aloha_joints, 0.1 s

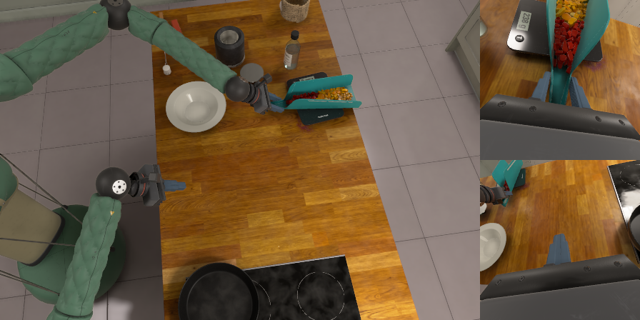R joints 67 6 -72 109 31 -80 -128, 687 318 195, 59 50 -64, 64 -77 0, 0. L joints 52 78 -66 89 -143 46 67, 819 811 31, 64 41 -65, 54 -84 0, 37. Torso joints 730. Camera 1035 34 1240, -19 38 -91, 91 41 -2
[0.916, 1.366, -1.153, 1.550, -2.496, 0.801, 1.162, 0.34, 1.166, 0.104, -1.260, 1.910, 0.543, -1.396, -2.232, 0.00, 0.730]

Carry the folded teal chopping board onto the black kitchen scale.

[0.919, 1.365, -1.154, 1.547, -2.486, 0.807, 1.152, 0.26, 1.166, 0.104, -1.260, 1.910, 0.543, -1.396, -2.231, 0.00, 0.730]
